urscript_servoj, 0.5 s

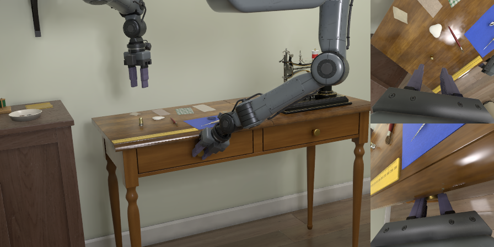R joints -12 -3 -42 72 19 -15 -147, 361 66 34, 67 32 -67, 1 -90 -43, 29. L joints 78 29 -94 69 -77 -6 -105, 566 216 276, 0 0 -100, -82 -57 0, 42. Torso joints 553. Base. Camera -1136 665 572, 91 -33 -25, -36 -93 -5
servoj([-0.2035, -0.0457, -0.7352, 1.2552, 0.3241, -0.2702, -2.5603]) # right
rq_move(175) # right
servoj([1.3699, 0.5037, -1.6379, 1.2096, -1.3502, -0.1062, -1.8352]) # left
rq_move(141) # left
set_torso([0.553])
set_base([0.000, 0.000, 0.0000])

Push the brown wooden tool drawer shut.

servoj([-0.1911, -0.0490, -0.7323, 1.2415, 0.3248, -0.2682, -2.5616]) # right
rq_move(91) # right
servoj([1.3710, 0.5017, -1.6373, 1.2077, -1.3506, -0.1056, -1.8351]) # left
